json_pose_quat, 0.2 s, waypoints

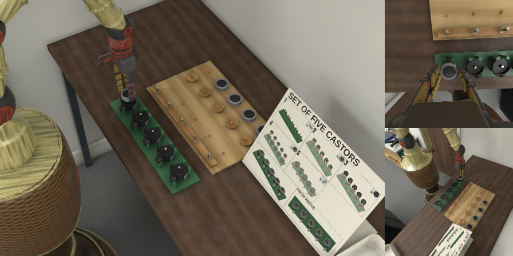R 403 273 91, 0 0 -100, 31 -95 0, 48. Base. Camera 314 -1071 1491, 14 62 -77, 97 -23 -1
{"arm": {"position": [0.403, 0.273, 0.091], "rotation": [0.000, 0.988, 0.155, 0.002], "gripper": 0.048}, "base": [0.000, 0.000, 0.000]}

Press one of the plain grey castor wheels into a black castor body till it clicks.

{"arm": {"position": [0.403, 0.273, 0.088], "gripper": 0.039}}
